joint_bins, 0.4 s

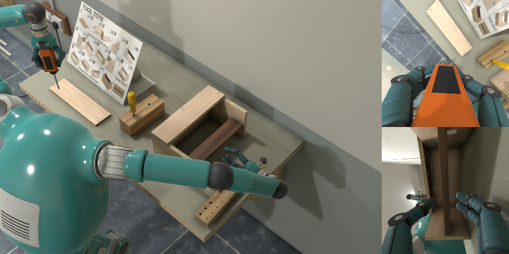R joints 58 88 -93 54 29 107 -136, 405 -475 75, 26 97 1, 0 1 -100, 42, tips 0 -30 145, 12 29 147, -12 29 147. L joints 149 89 -80 122 -45 105 11, 315 220 337, -1 -1 -100, 50 -87 0, 35, tips 0 26 144, 12 -26 146, -12 -26 146. Torso joints 416. Base. Camera -685 -941 1605, 57 32 -76, 46 -88 -3

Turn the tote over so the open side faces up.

128 129 129 133 128 124 127 86 128 128 128 128 128 128 128 128 128 128 128 128 128 128 128 128 40 128 128 128 128 128 128 128 128 128 128 128 128 128
